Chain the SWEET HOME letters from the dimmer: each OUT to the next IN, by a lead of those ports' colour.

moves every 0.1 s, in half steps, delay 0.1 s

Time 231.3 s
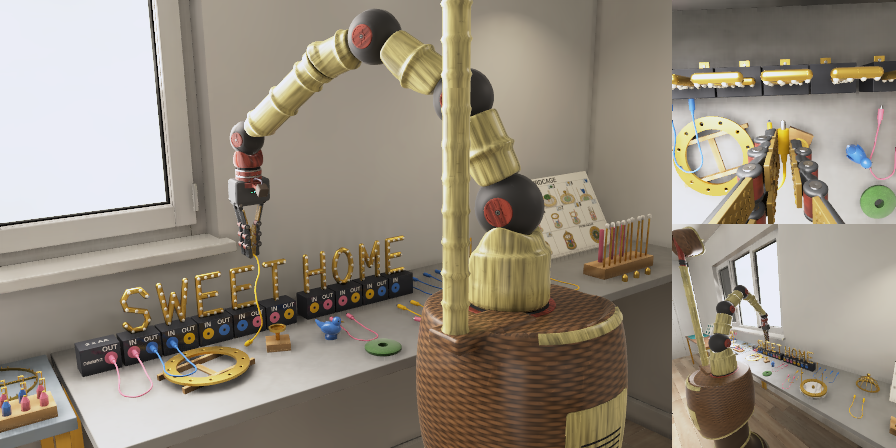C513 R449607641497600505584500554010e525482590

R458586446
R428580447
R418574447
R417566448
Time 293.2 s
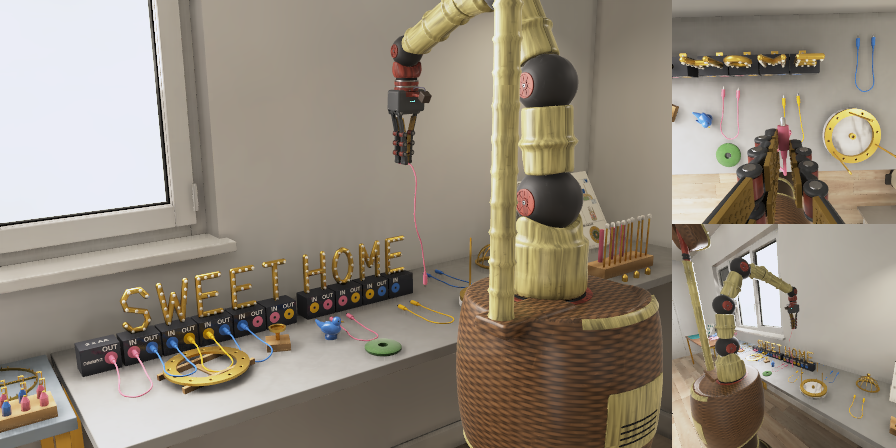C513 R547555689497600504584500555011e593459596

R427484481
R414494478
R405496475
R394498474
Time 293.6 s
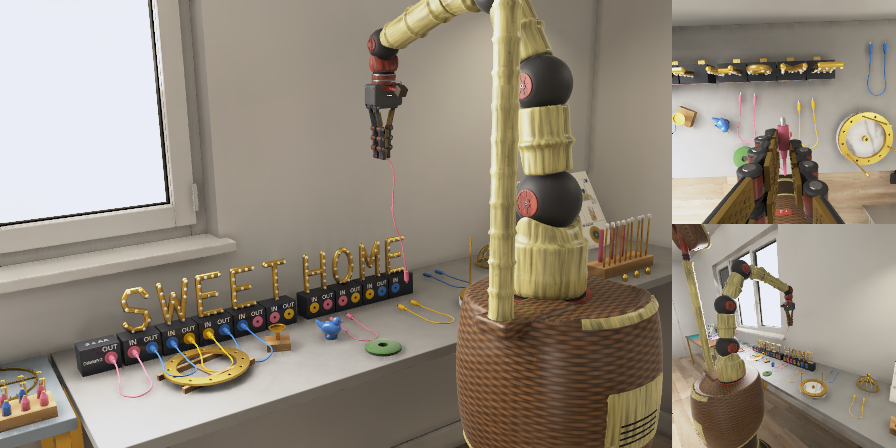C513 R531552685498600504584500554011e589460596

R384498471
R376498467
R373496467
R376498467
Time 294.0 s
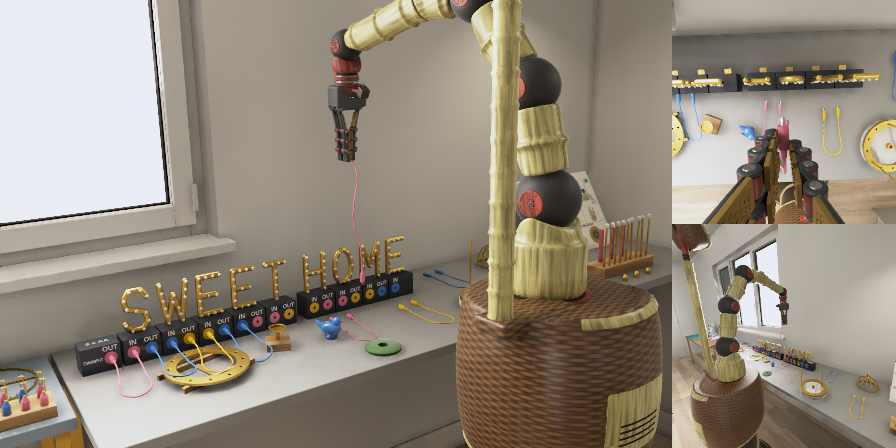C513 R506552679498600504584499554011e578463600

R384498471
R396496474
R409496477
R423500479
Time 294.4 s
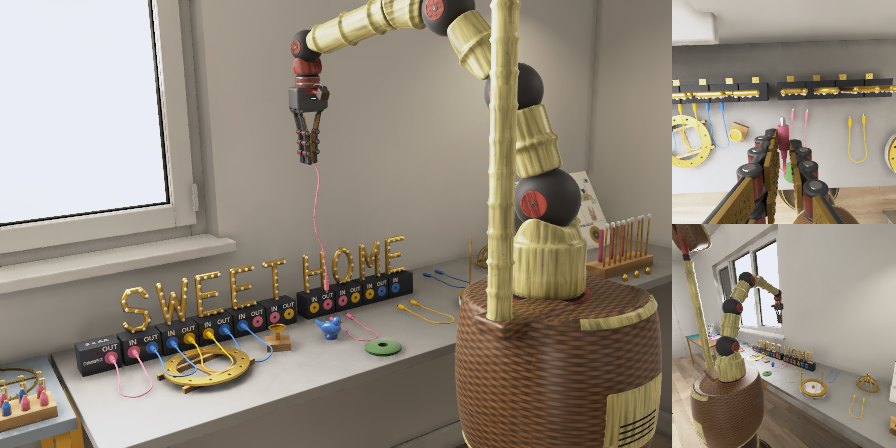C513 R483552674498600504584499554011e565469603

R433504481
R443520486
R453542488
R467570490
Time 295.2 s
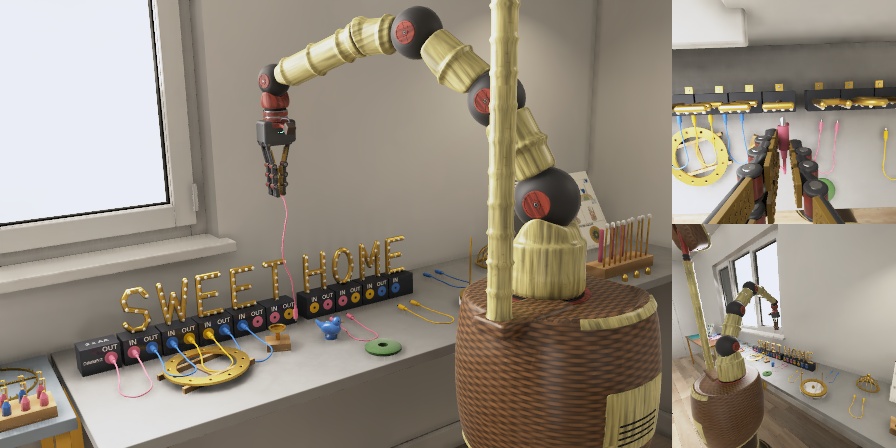C513 R464575669498600504584500554011e549480607

R537608469
R554594453
R564588443
R558588437
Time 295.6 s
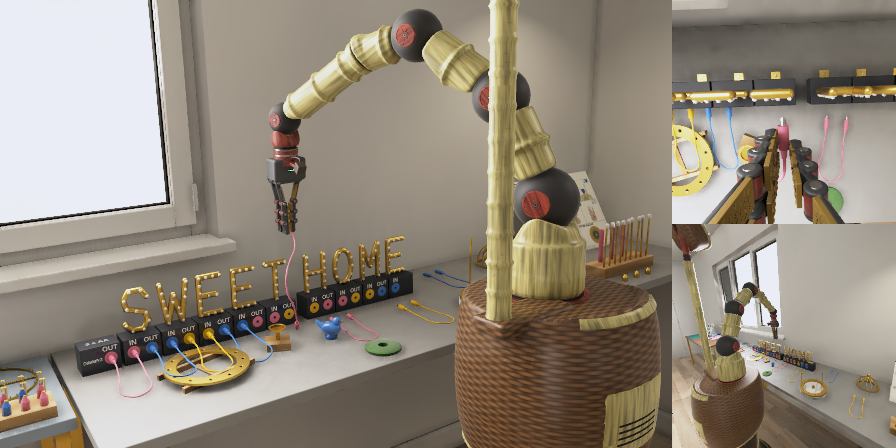C513 R471597663497600504584500554011e549481606

R540594441500498500500
R504600446
R472602451
R446598456
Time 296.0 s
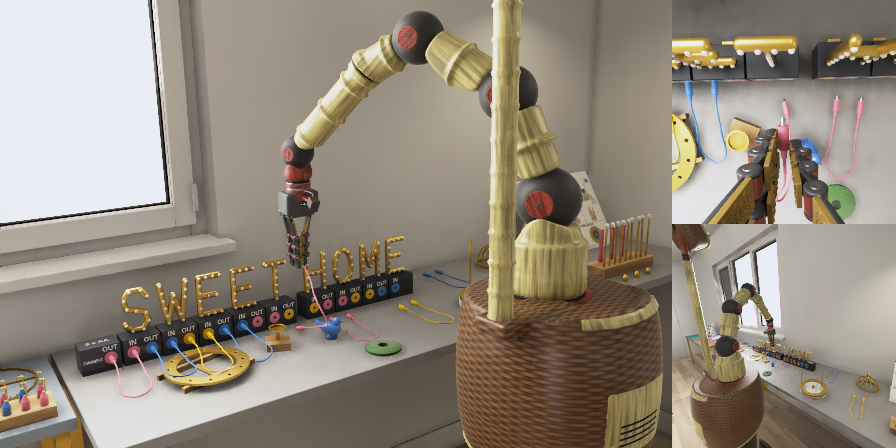C513 R476617651497600505584500555011e549483604

R435594459
R433590466500500503500
R435590475
R440586501
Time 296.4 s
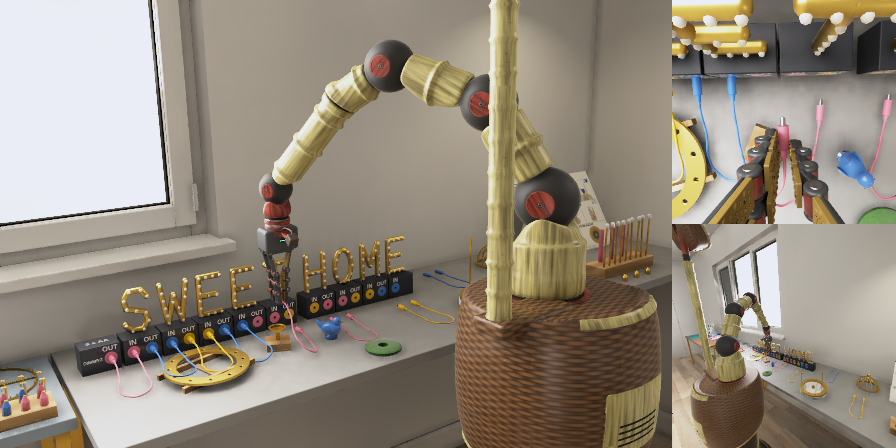C513 R462638643498600504584499555011e535496604

R451578525
R467558533
R484538525
R496516511
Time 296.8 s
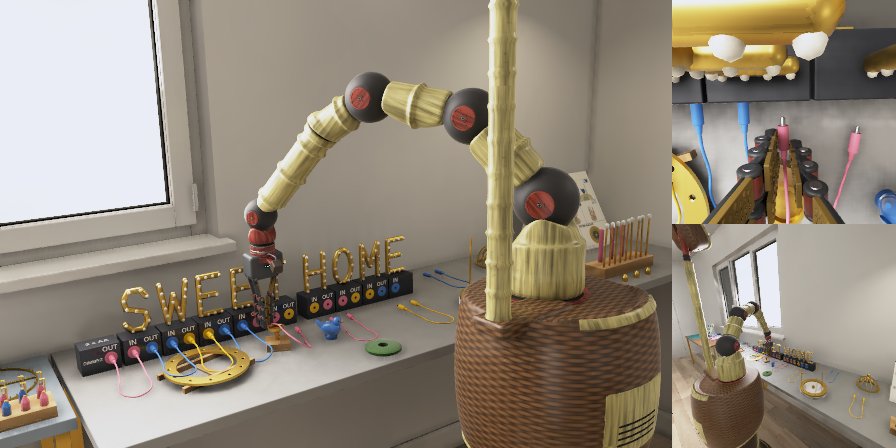C513 R453653647498600504584500555011e524512609

hold
hold
hold
hold
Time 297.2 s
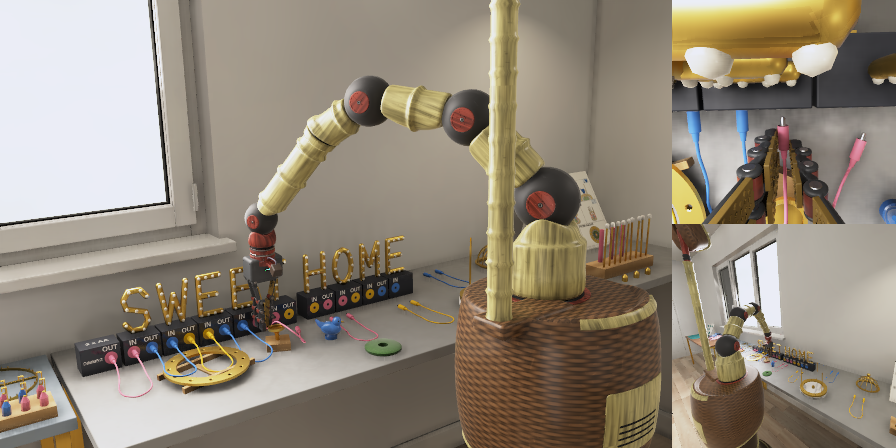C513 R452655648497600504584500555011e523514609

hold
hold
R504494499
hold
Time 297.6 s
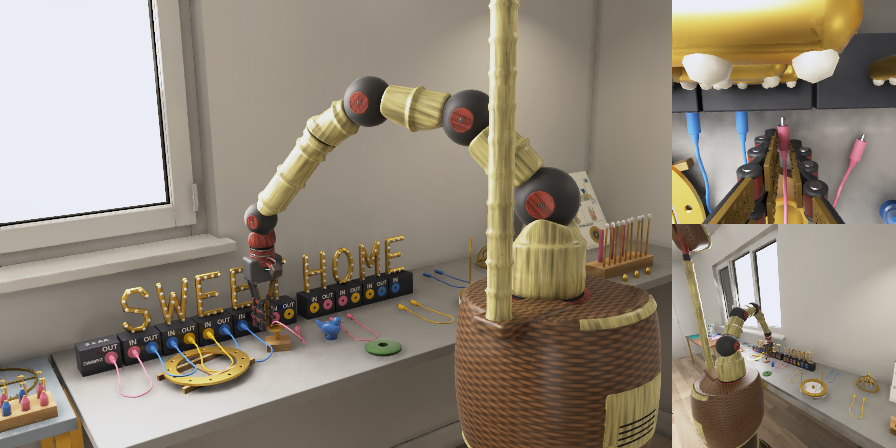C513 R452655648497600504584500555011e523514610

hold
R503496500
hold
R502496503
R501498507500502500500
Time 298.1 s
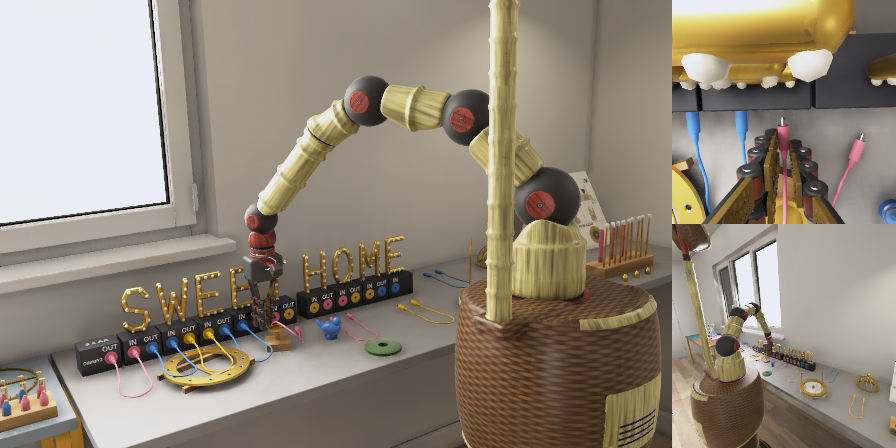C513 R452654648497600504584500555011e523514610

R497498510
R497498510
R496496508
R496496508
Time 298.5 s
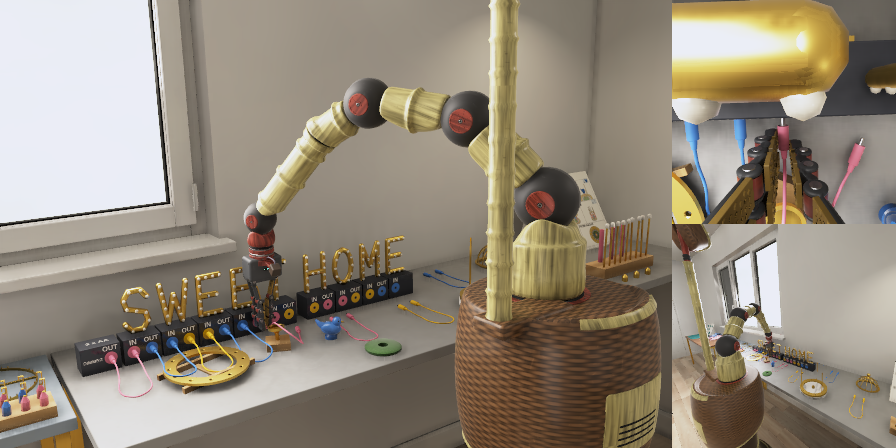C513 R452655650497600504584500554011e523515611

R496494508
R496494511500500500500
R493492513
R491492515
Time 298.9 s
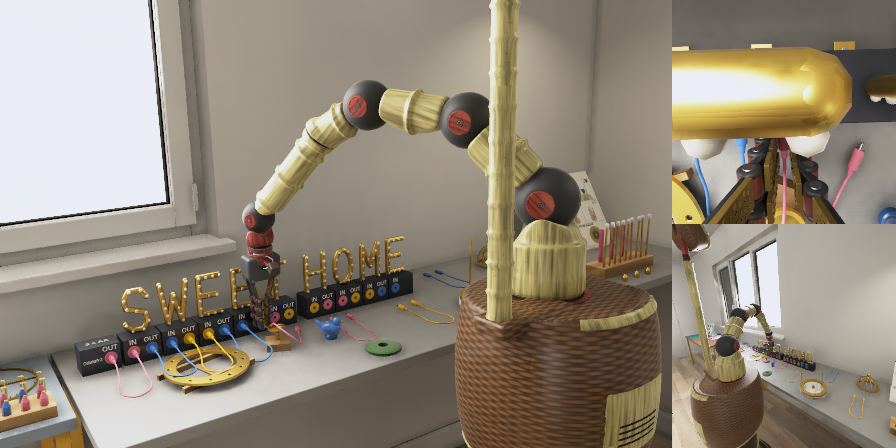C513 R451655651498600504584500554011e522517611

R488490517
R487490520
R486490521
hold
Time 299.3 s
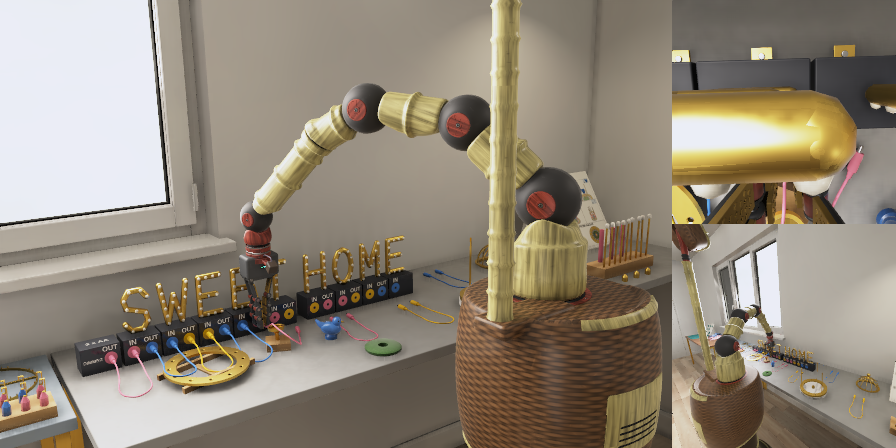C513 R450654652499600502584500554011e522519613

R493492511
R498494507
R501496502
R504498499
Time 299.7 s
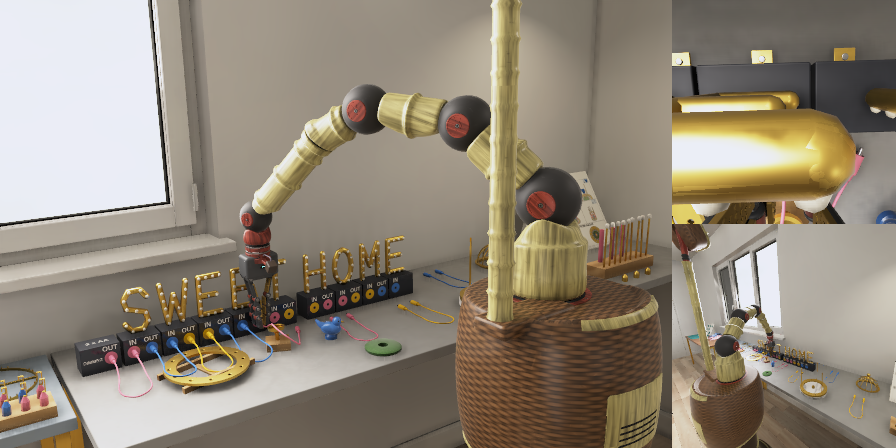C513 R450655653499600502584500554011e522519613

R506498498
R506498498
hold
hold
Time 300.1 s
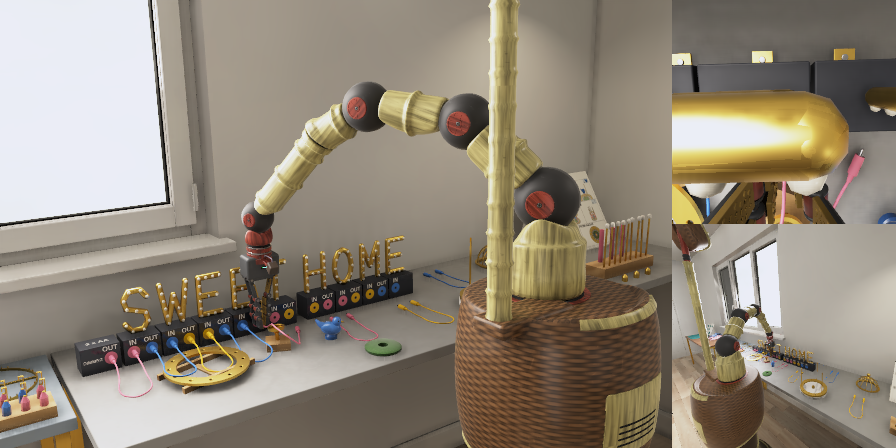C513 R450655653497600504584500554011e522517612

R503496498500500500500
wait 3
R504496499500500500511
hold
hold
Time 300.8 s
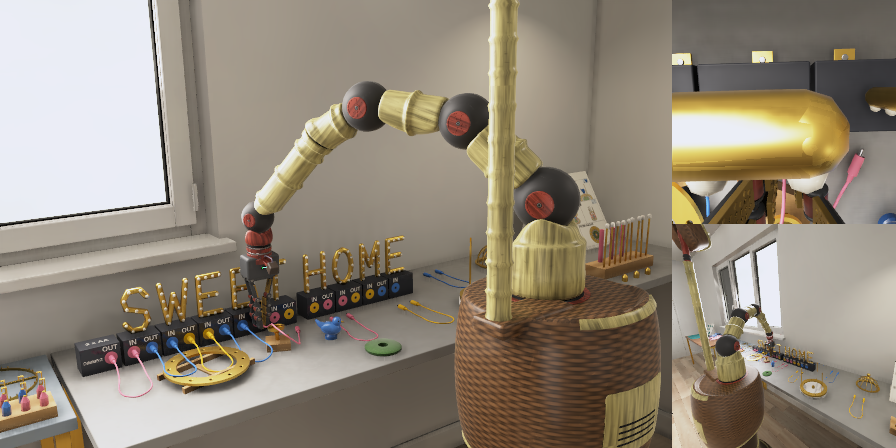C513 R450655653497600504584500554011e522517612

hold
R503496500
hold
hold
hold
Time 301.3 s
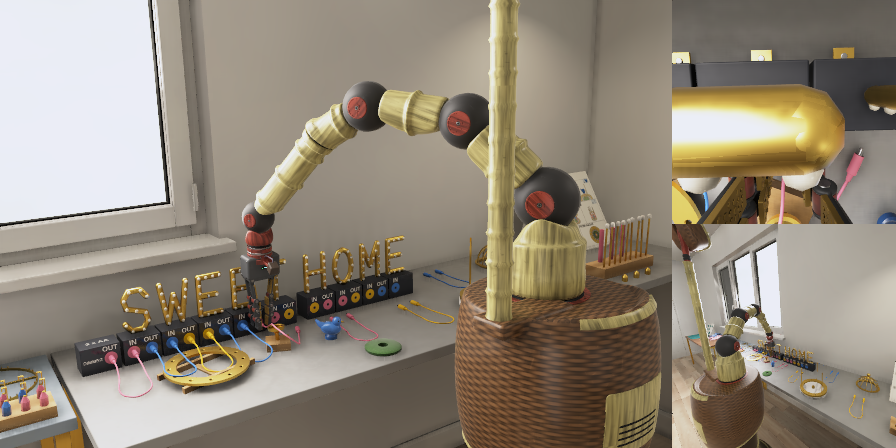C513 R450655653497600504584500554022e522517612

hold
hold
R503494498
hold
hold
R502496499
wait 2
R508482497
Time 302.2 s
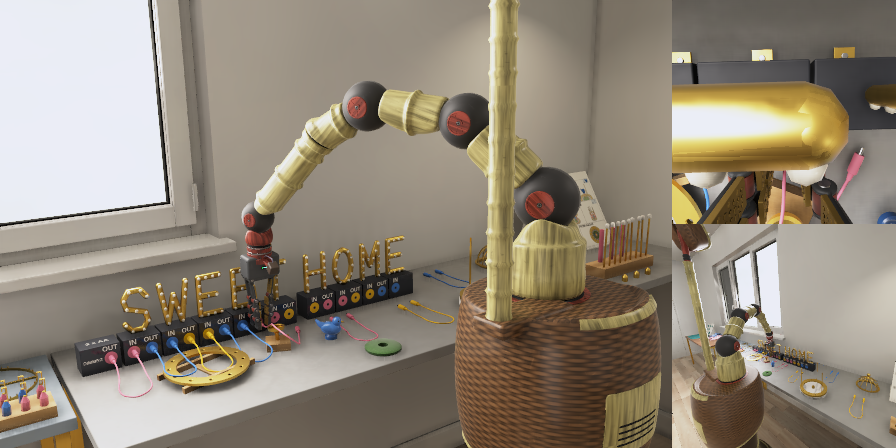C513 R450655652497600504584500554022e522517612

R518466494500502500500
R536462497500512500500
R557472502500526500500
R568484506500534500500
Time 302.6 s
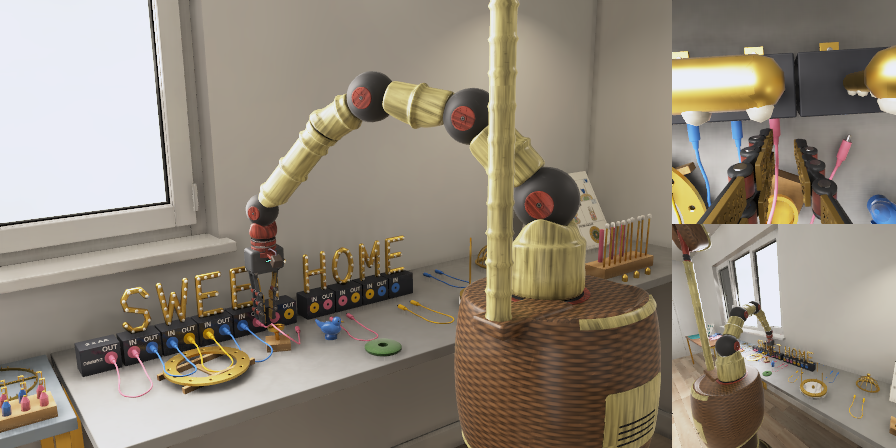C513 R455650652498600504587500550022e525512611

R572492508500538500500
R570502509500538500500
R568514506500534500500
R549522505500524500500
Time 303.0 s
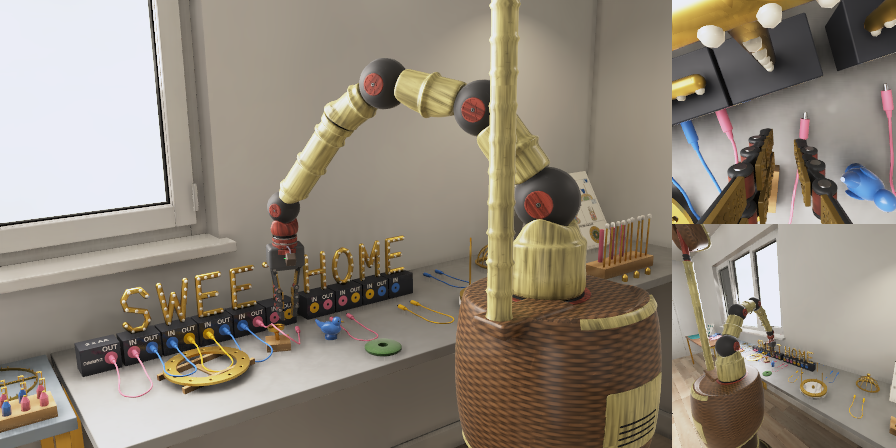C513 R469649653498600505597501525022e532505612

R530530502
R511522501
R504510499
hold
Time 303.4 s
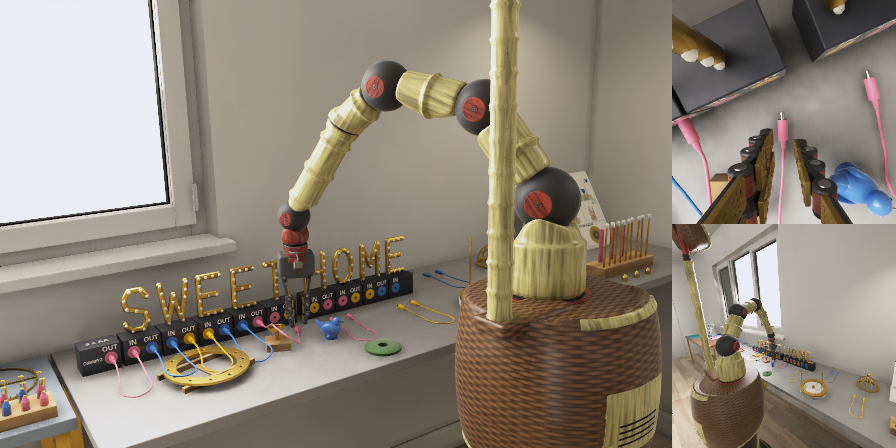C513 R474655654499600505598500518022e533507614

hold
R503510500
R503526500
R503536500
